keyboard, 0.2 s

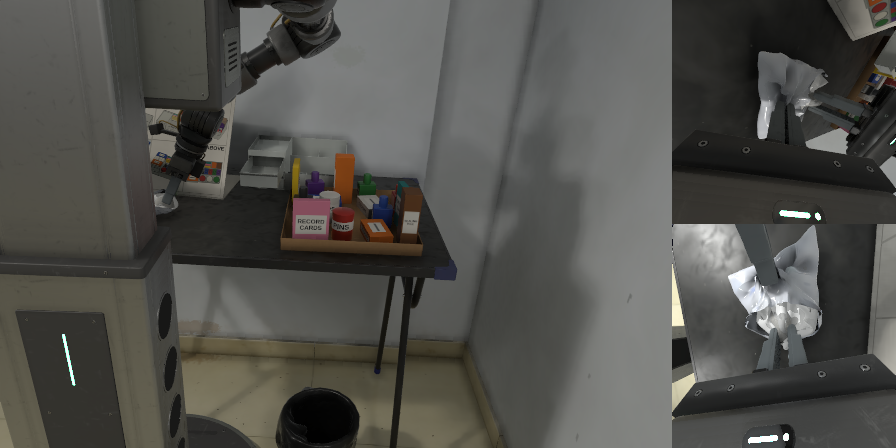R -364 423 1051, -42 91 -4, -10 0 100, 11. L -444 418 1040, 61 79 6, 78 -62 8, 2. Base. Camera 1193, 2 41 91, 100 -6 0

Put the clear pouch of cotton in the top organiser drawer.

R> d4 r9 x3 L> z4
